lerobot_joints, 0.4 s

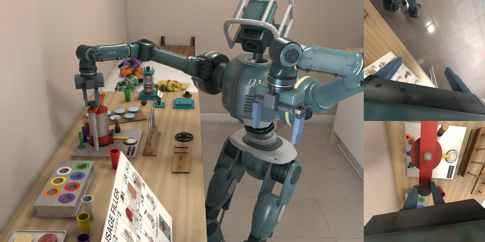R joints 117 65 -109 75 -81 98 126, 482 -476 235, 0 -1 -100, -89 46 0, 31. L joints -21 129 43 92 -52 102 -152, 400 337 389, 0 0 -100, 0 100 0, 110. Torso joints 409. Base. Camera 1158 797 826, -61 -66 -43, -74 68 1
{"right_j1.pos": 117.2, "right_j2.pos": 64.5, "right_j3.pos": -109.3, "right_j4.pos": 74.8, "right_j5.pos": -80.7, "right_j6.pos": 98.5, "right_j7.pos": 126.2, "right_grip.pos": 28, "left_j1.pos": -21.0, "left_j2.pos": 129.0, "left_j3.pos": 43.4, "left_j4.pos": 92.3, "left_j5.pos": -52.3, "left_j6.pos": 102.4, "left_j7.pos": -151.7, "left_grip.pos": 100, "t1.pos": 408.8, "forward.pos": 0.0, "left.pos": 0.0, "turn_left.pos": 0.0}

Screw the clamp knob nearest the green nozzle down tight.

{"right_j1.pos": 117.4, "right_j2.pos": 64.6, "right_j3.pos": -109.8, "right_j4.pos": 74.9, "right_j5.pos": -79.9, "right_j6.pos": 98.1, "right_j7.pos": 164.7, "right_grip.pos": 42, "left_j1.pos": -21.0, "left_j2.pos": 129.0, "left_j3.pos": 43.4, "left_j4.pos": 92.3, "left_j5.pos": -52.3, "left_j6.pos": 102.4, "left_j7.pos": -151.7, "left_grip.pos": 100, "t1.pos": 409.0, "forward.pos": 0.0, "left.pos": -0.1, "turn_left.pos": 0.0}
